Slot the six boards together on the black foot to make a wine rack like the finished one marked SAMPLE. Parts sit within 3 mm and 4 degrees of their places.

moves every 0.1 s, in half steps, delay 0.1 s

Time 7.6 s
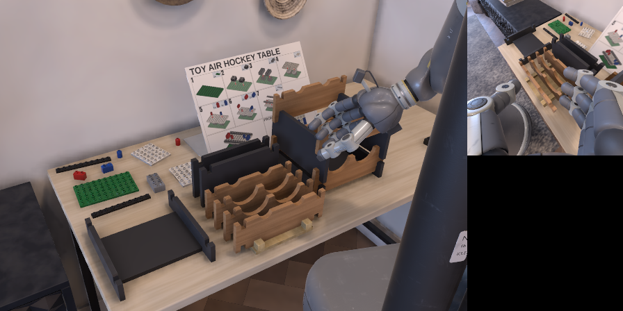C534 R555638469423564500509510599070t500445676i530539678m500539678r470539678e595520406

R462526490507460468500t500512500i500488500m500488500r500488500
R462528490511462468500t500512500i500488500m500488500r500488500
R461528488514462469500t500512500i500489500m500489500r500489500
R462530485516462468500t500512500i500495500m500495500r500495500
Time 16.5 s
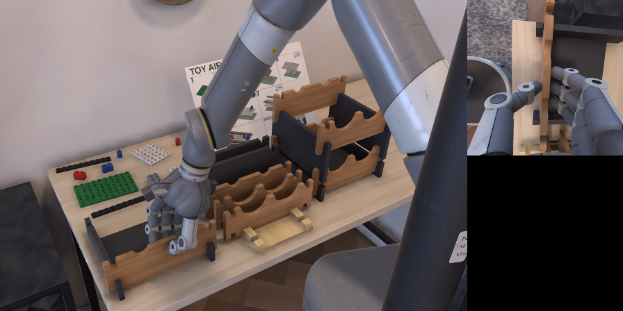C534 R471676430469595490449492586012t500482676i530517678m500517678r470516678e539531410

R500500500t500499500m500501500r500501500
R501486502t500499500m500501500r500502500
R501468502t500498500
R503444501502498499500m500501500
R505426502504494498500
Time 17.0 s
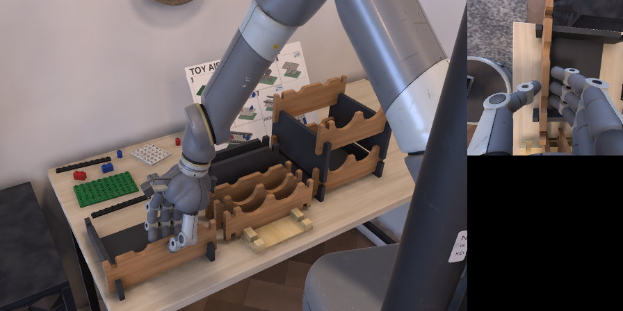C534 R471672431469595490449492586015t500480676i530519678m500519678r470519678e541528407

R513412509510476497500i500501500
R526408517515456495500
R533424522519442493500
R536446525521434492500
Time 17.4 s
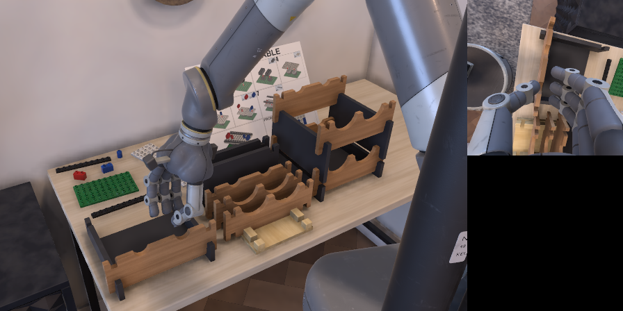C534 R473656432472596492438488578017t500479676i530519678m500519678r470519678e548518396

R537466527520432490500
R538478528519432489500e516488481
R538486528517432490500
R536492525516432488500
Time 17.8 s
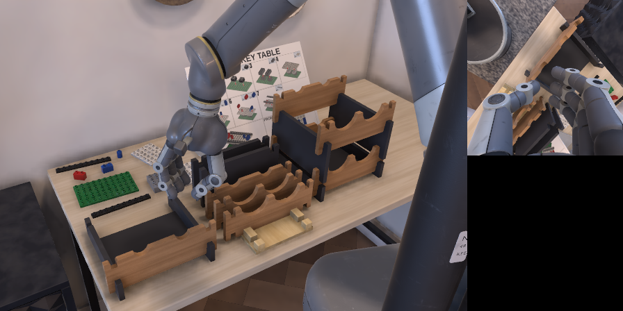C534 R481645437480598496408483537017t500479676i530519678m500519678r470519678e553515392

R537496527515432489500
R537498527512432488500
R537502527511432486500
R537506527511432486500
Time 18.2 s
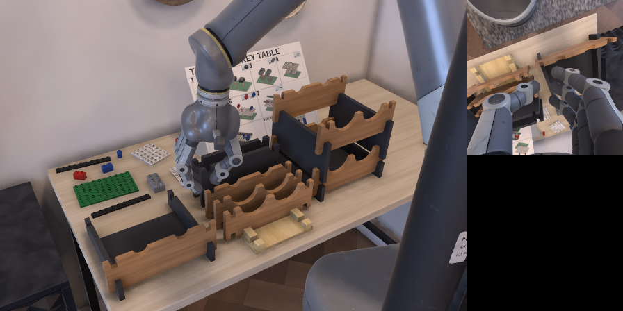C534 R491642444491600500403491477017t500479676i530519678m500519678r470519678e556514393

R536510525508430485500
R538510524506430484500
R537512527506432484500
R537514527503432483500
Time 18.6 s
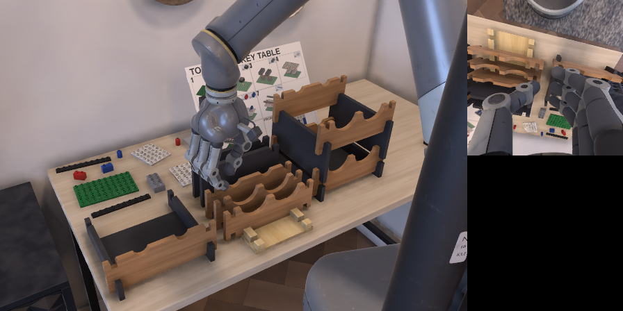C534 R499643450501600504428504430017t500479676i530519678m500519678r470519678e557515396

R536516525500432482500
R537518527500432482500
R537520527499432480500
R539520526497432479500
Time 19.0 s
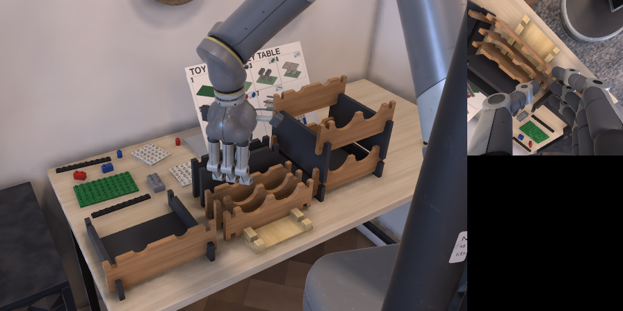C534 R507646455509599508468510406017t500479676i530519678m500519678r470519678e558517400

R536524525495434480500
R536526525495436480500
R533526522493442481500
R527526518494452483500
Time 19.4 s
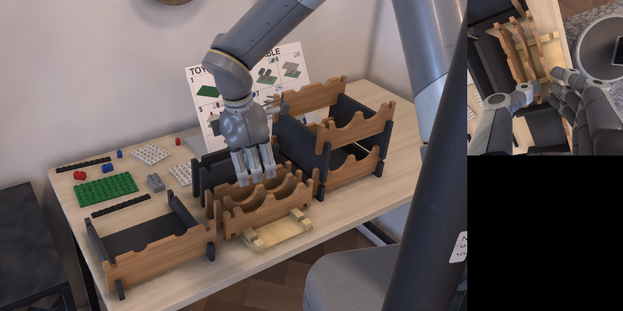C534 R516651462520597513526507404017t500479676i530519678m500519678r470519678e558520405

R517530512497468488500
R509530505497484495500
R504518503499494498500
hold
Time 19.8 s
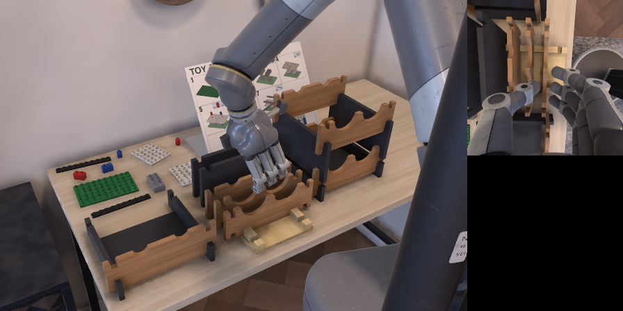C534 R521657465525596515551500414017t500479676i530519678m500519678r470519678e557523409

R499502498
hold
hold
hold
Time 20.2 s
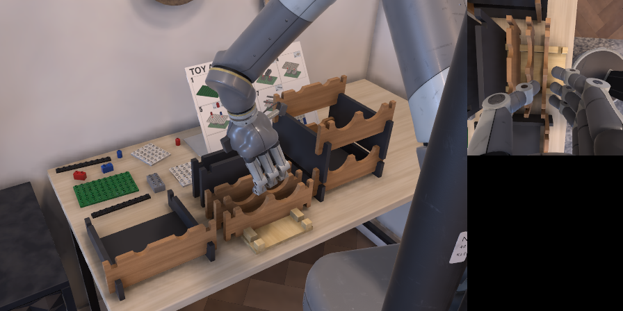C534 R521657465525596515551500414017t500479676i530519678m500519678r470519678e557524410

R502518499
R502536499
R502550499
R500560500
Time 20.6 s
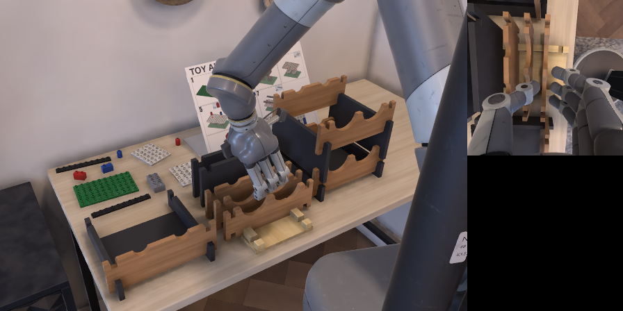C534 R521662465525596515551500414017t500479676i530519678m500519678r470519678e556525411

R500564500498500501500
R500564500
R502556499
R502546499
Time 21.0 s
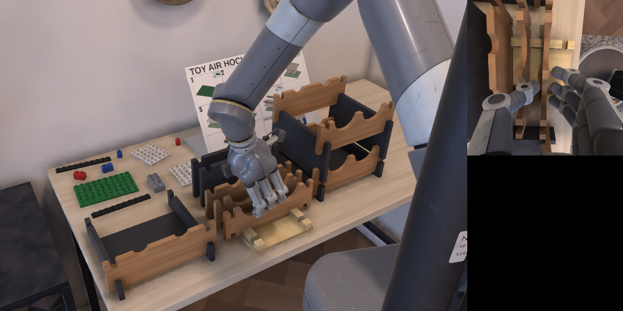C534 R521676465525596514551499414017t500479676i530519678m500519678r470519678e552532418

R500534500
R500526500
R499514498
hold
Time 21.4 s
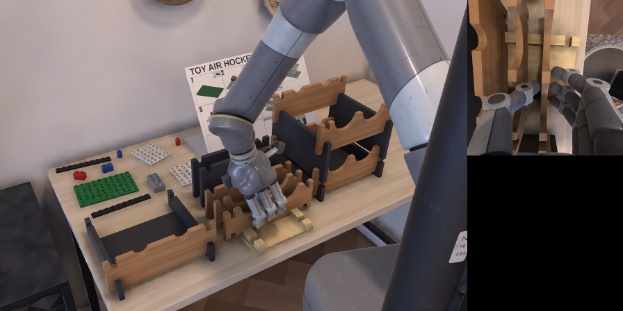C534 R521682465525596514551499414017t500479676i530519678m500519678r470519678e549537422

R500502500
hold
Rt500504500i500496500m500496500r500496500
Rt500505500i500495500m500495500r500495500
Ri500495500m500495500
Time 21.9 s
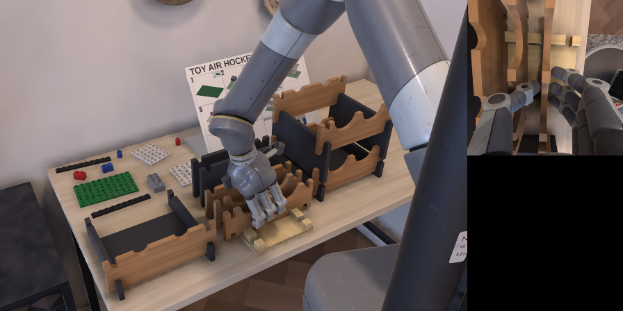C534 R521682465525596514551500414016t500479676i530519678m500519678r470519678e549537422

Rt500505500i500495500m500495500r500495500
Rt500499500i500495500m500498500r500495500
Rt500503498i500498499m500498499r500498499
Rt500510496i500496498m500495498r500496498
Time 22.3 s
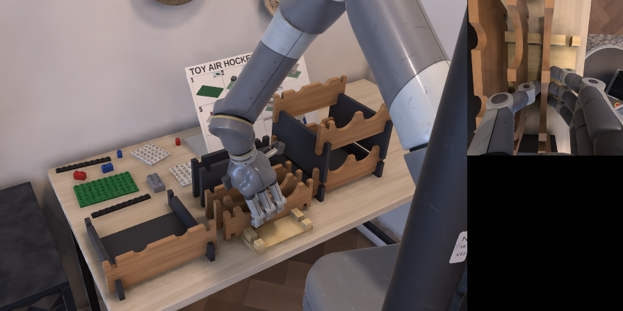C534 R521682464525596514551500414010t500481676i530514679m500514679r470514679e549537422

Rt500518493i500494497m500492497r500494497
R500500500t500518493i500492497m500492497r500493497
R500484500t500517493m500491497r500492497
R500464500i500491496m500490496
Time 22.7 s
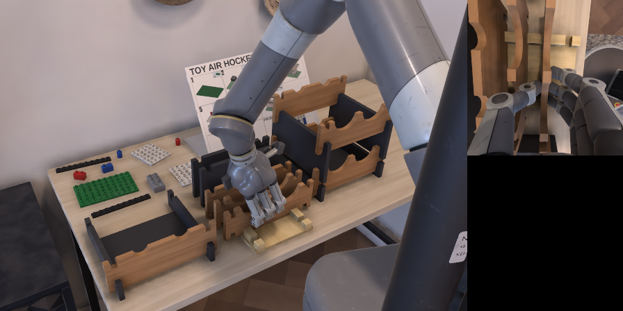C534 R521682464525596514551499414007t500484675i530514678m500514678r470514678e549537422

R500438500502502499500
R496416500500506500500i500490496
R484396503499518498500
R474388506499534498500
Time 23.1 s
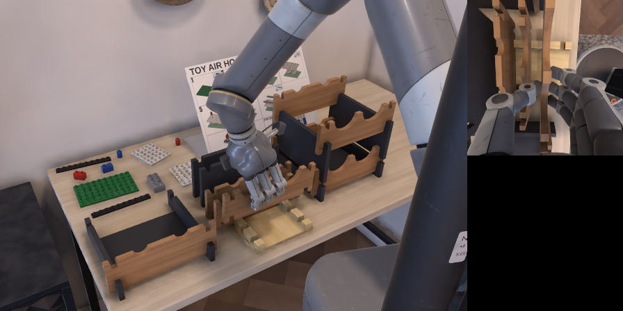C534 R520666465525596514548500412006t500484675i530514678m500514678r470514678e553529416

R457398507497552499500
R444416509497564499500
R440438509497572499500
R440460509497574499500
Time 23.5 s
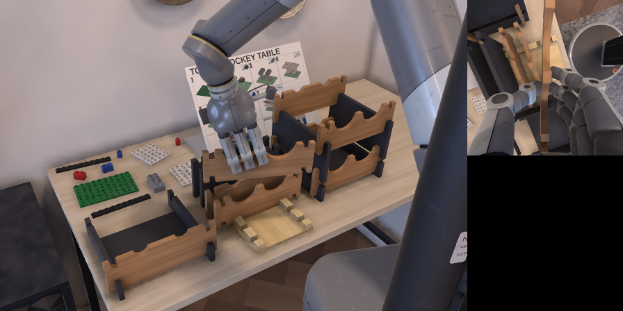C534 R512646466528596504516499401006t500484675i530514678m500514678r470514678e553525410

R441474511497572499500
R443486510500572500500
R442494508500572500500
R444500509498572501500
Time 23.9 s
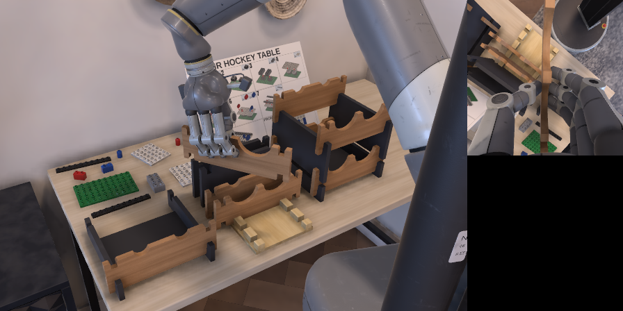C534 R499639467526596487461498408006t500484675i530514678m500514678r470514678e545532415

R444506509498572501500
R444510509499572503500
R444514507499570503500
R446518508501570502500
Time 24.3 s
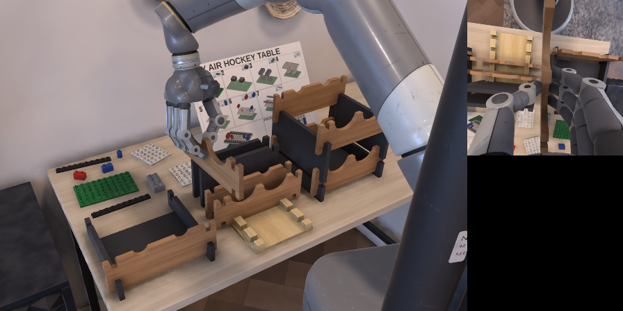C534 R484640469512596473414497449006t500484675i530514678m500514678r470514678e540540420

R446522508501572502500
R445526506501572502500
R445528506502572504500
R445532506502572504500
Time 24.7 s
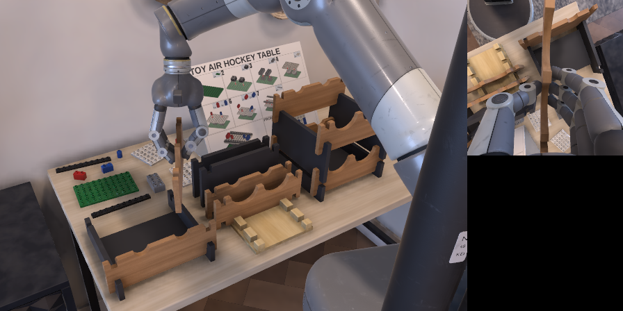C534 R473644470498596471400497494006t500484675i530514678m500514678r470514678e536545422

R445538506502572504500
R445542506502572504500
R445546506502572504500
R446552504504570503500e471496476
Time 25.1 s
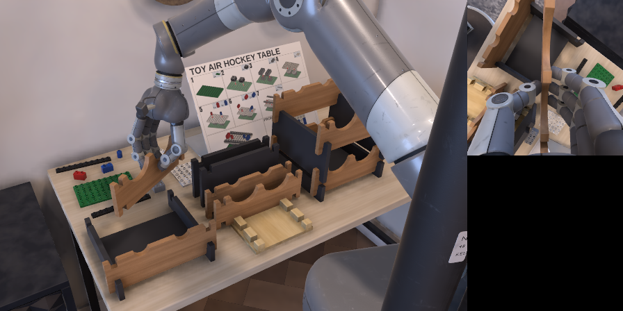C534 R459653472481596478416495554006t500484675i530514678m500514678r470514678e533547421

R453558503503562501500e466500476
R461560501503550501500
R479554503504532503500
R493544503504514503500
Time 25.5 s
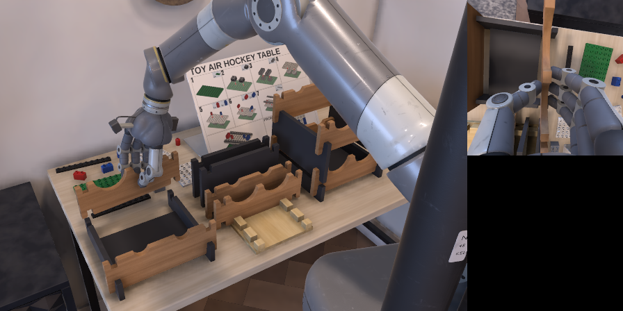C534 R449664473474596488443495582006t500484675i530514678m500514678r470514678e525550418

R500526500
hold
R500500500500500500500
Rm500491496r500491496
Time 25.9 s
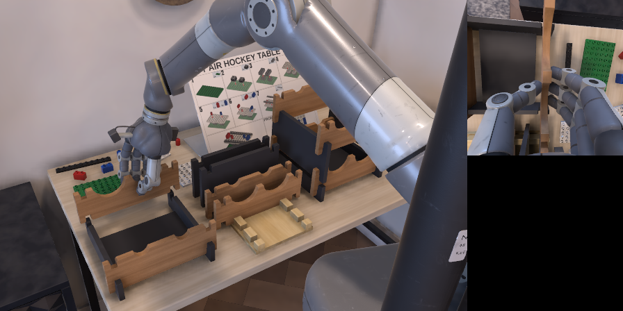C534 R448670473472596491449493586006t500484675i530514678m500514678r470514678e524552419

hold
R502504499
R501516497
R501528497498502501500
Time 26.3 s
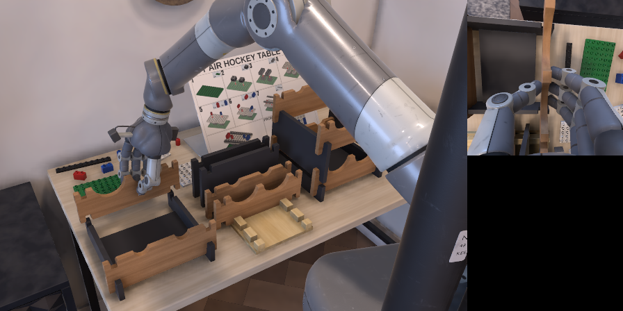C534 R448670473472596491449494586006t500484675i530514678m500514678r470514678e524552419

R501534497
R502530499
R500526500
R500524500
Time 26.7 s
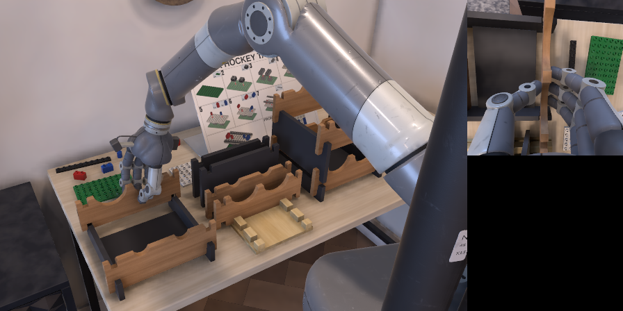C534 R448676473472595490450494586006t500484675i530514678m500514678r470514678e523555420

R501522502
R501518502
R500516500
R500514500
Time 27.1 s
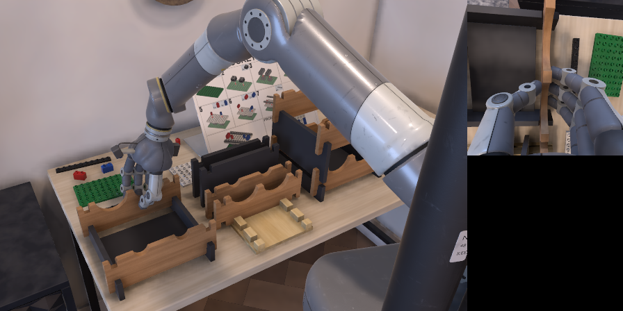C534 R448681473472595490450494586006t500484675i530514678m500514678r470513678e522558422

R500508500
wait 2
Rt500508497i500495498m500496499r500496498
Rt500501500i500499500m500499500r500499500
Rt500498500i500502500m500501500r500501500
Rt500497500i500503500m500503500r500503500
Rt500497500i500504500m500504500r500504500
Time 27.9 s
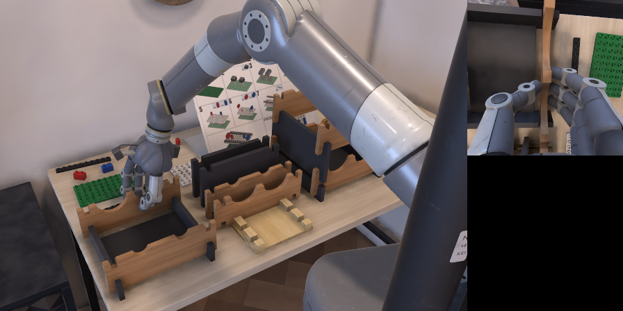C534 R448682473472595490450494586010t500482676i530515678m500515678r470515678e522559422

R500502500
hold
R500498500
R500488500t500499500i500501500m500501500r500501500
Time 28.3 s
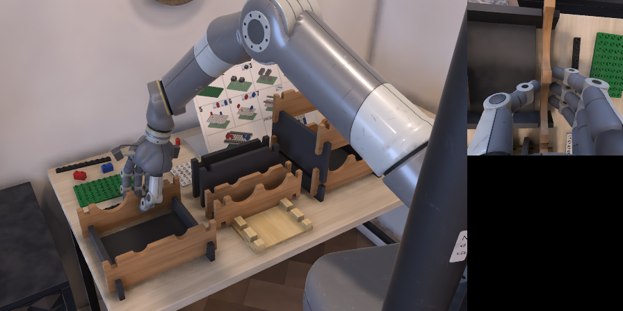C534 R448682473472595490450494586015t500480676i530518678m500518678r470518678e522559422

R502472499
R502450499
R500432500499500498500
R504414503
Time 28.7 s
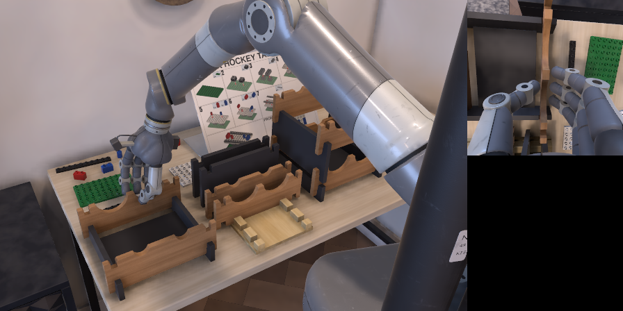C534 R448675473472595490450494586017t500479676i530519678m500519678r470519678e523555420

R510402506501500497500
R522400514503500492500
R535406521505500487500
R549418532507500483500
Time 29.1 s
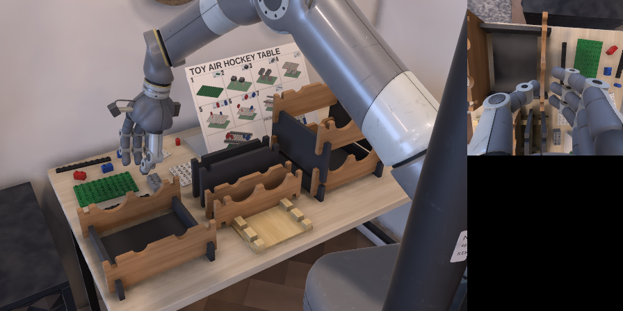C534 R452652475476597492450494586017t500479676i530519678m500519678r470519678e526544415

R564430540510500480500
R574446549510500475500
R581464552511500472500
R584484555512500470500
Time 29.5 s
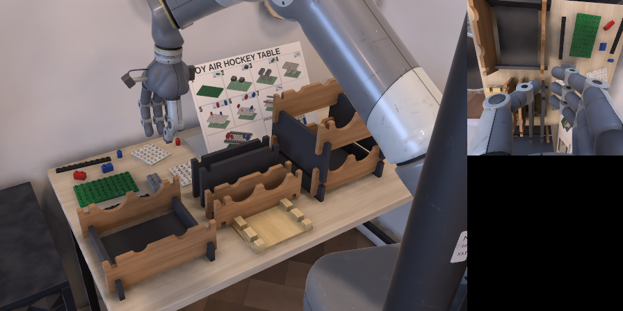C534 R464638483488599499449495586017t500479676i530519678m500519678r470519678e529538410

R589496555514500469500
R589512555515500471500
R586526554513500472500
R582544551513500472500
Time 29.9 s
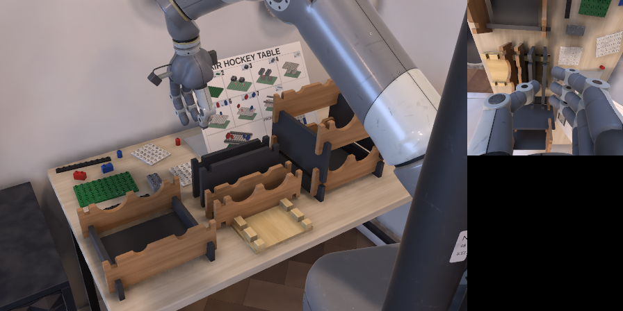C534 R486636497512599510449498586017t500479676i530519678m500519678r470519678e528539410

R574556549512500474500
R558566537510500480500
R541572525506500486500
R521566512505500491500
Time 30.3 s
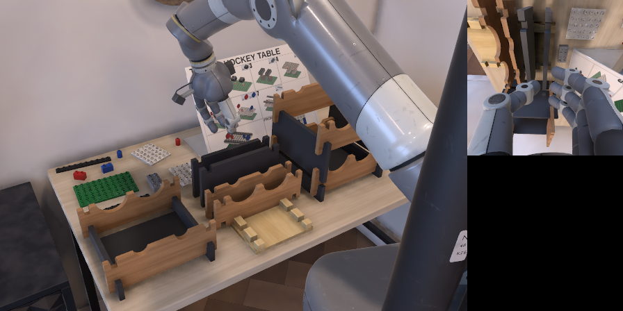C534 R501648506528594517449500586017t500479676i530519678m500519678r470519678e525545414

R507550505
R500526500
R502510499
hold
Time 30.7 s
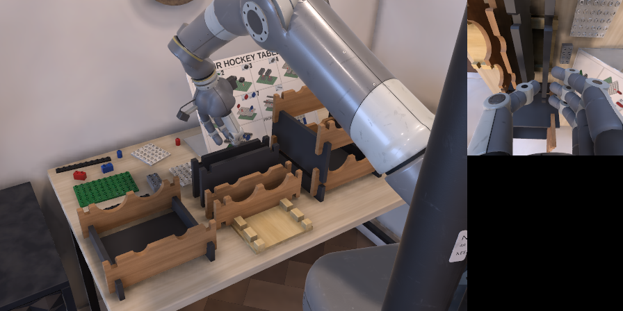C534 R502657507531593518449500586017t500479676i530519678m500519678r470519678e522551416

hold
R500518500
R498534501
R498542501500498500500
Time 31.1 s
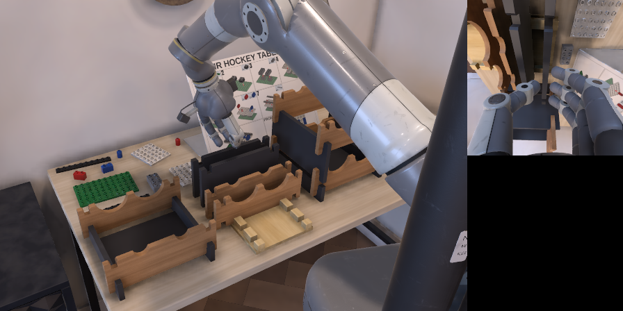C534 R502659507531593518449500586017t500479676i530519678m500519678r470519678e522551416

R500540500
R502536499
R500526500
R500516500
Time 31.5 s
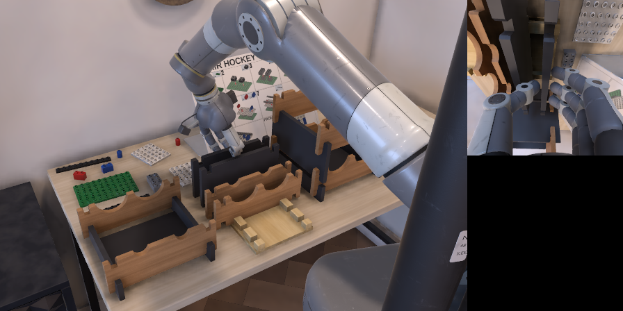C534 R502667508531593519448500586017t500479676i530519678m500519678r470519678e520555418

hold
hold
hold
Rt500505500i500494500m500494500r500495500
hold
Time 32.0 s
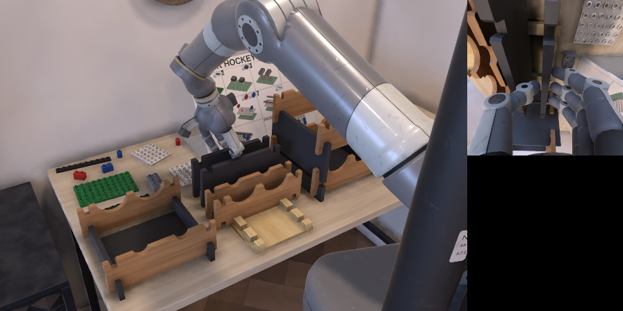C534 R502668507531593519448500586017t500479676i530519678m500519678r470519678e520556419

Rt500505500i500494500
Rt500501500i500494500m500494500r500495500
Rt500501499i500498499m500498499r500499500
Rt500508497i500496498m500496498r500497499
Rt500515494i500494497m500494497r500495498
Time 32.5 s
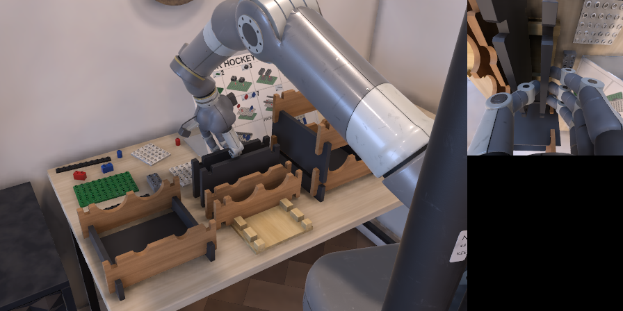C534 R502668507530593519448500586009t500481676i530514679m500514678r470514678e520556419

Rt500519491i500491496m500491496r500492496
R500492500t500518492
R500476500i500490496m500490496
R500452500e506468480
R499430498
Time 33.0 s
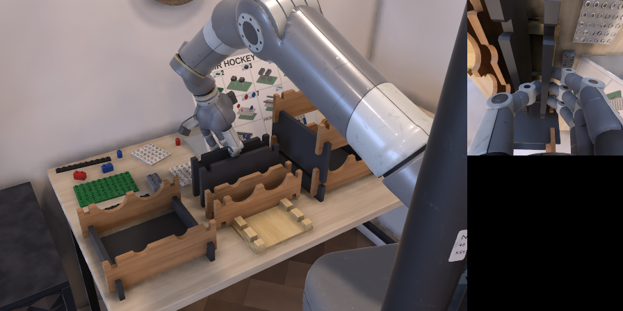C534 R502666508530593519448500586006t500484675i530513678m500513678r470513678e521555418

R498408496500496500500
R497394493500492500500
R492388484500486500500
R488386475500478500500
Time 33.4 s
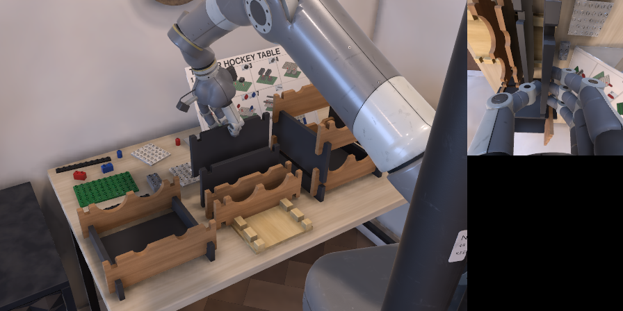C534 R502647507529593520446499584006t500484675i530513678m500513678r470514678e524545413

R481392460500464500500
R475404448500450500500
R470426437500442500500
R468454433501436502500
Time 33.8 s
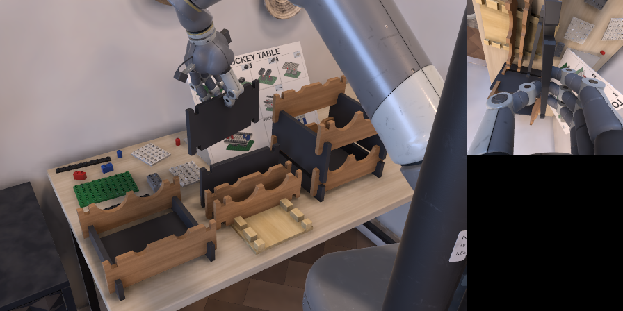C534 R498625500524594526429498570006t500484675i530513678m500513678r470514678e532528400

R467482431501432502500
R467502431501432502500
R465520432499434503500
R465534432499432503500
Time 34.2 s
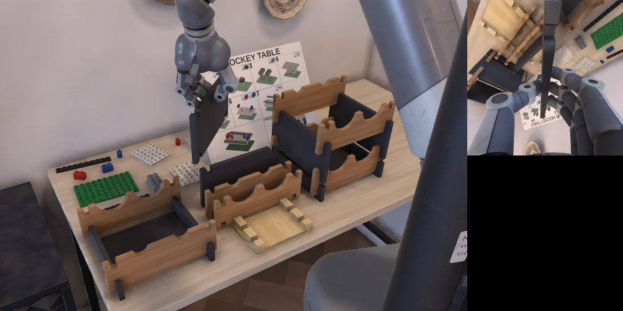C534 R490617484504593536402497521006t500484675i530513678m500513678r470514678e543516388

R465550432499432503500
R468564433497434504500
R471572445497442504500
R478572459499456503500
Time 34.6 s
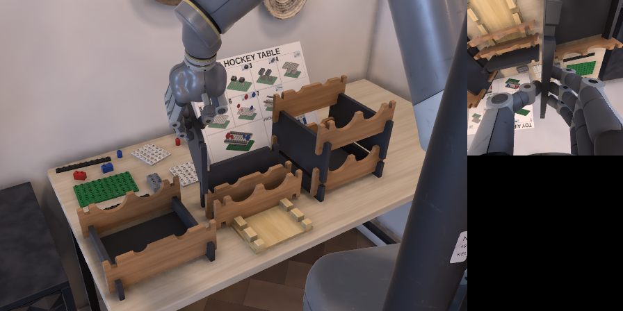C534 R482627469485593533405495469006t500484675i530513678m500513678r470514678e550513385

R487564473498474501500
R494552487498488501500
R498534496
hold
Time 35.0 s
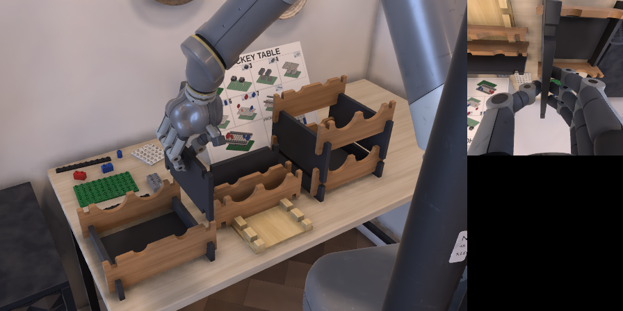C534 R478640462478593528414495449006t500484675i530513678m500513678r470514678e549515391

hold
hold
hold
hold
hold
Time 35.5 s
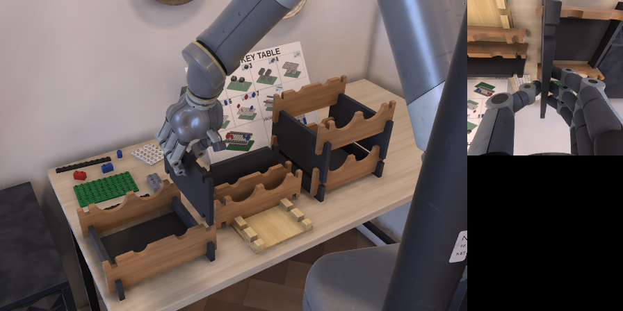C534 R478643462477593527415494448006t500484675i530513678m500513678r470514678e548516392

R498516501
R496530500501498497500
R497534499
R499530498502500499500
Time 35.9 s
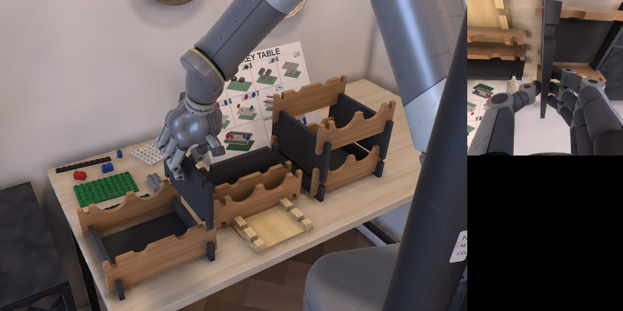C534 R478646462477593527415495448006t500484675i530513678m500513678r470514678e547517393

R502526499
R502524499
R500520500
R500520500
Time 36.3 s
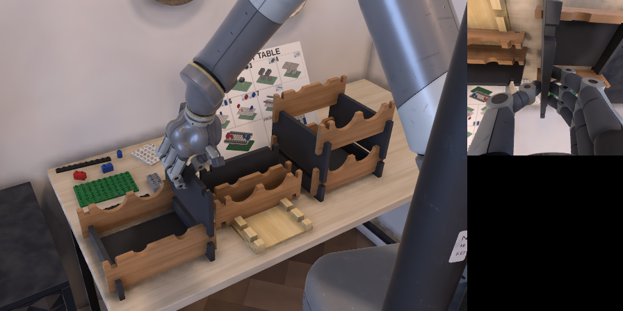C534 R478652462478593528415496448006t500484675i530513678m500513678r470514678e543519395

R500518500
R500512500
R501506497
hold
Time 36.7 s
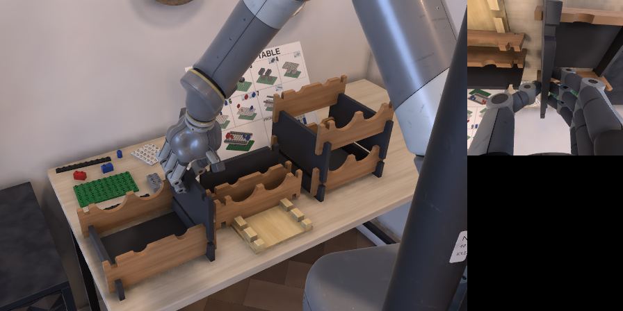C534 R478655462478593528415496448006t500484675i530513678m500513678r470514678e542521396

hold
R500506500t500508497i500495498m500495498r500496498
R500504500t500501500i500499500m500499500r500499500
Rt500498500i500502500m500501500r500501500
Rt500497500i500503500m500503500r500503500
Rt500497500i500504500m500504500r500504500
hold
